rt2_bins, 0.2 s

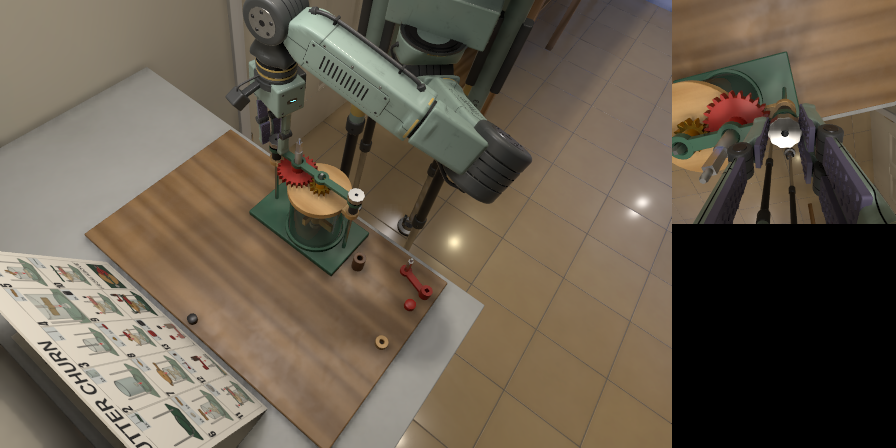R 515 -193 210, 0 0 -100, -51 -86 0, 27. Base. Camera 1025 50 807, -54 -11 -84, -36 93 11

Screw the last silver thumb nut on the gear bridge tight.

0 128 128 128 128 128 40 217 128 128 128
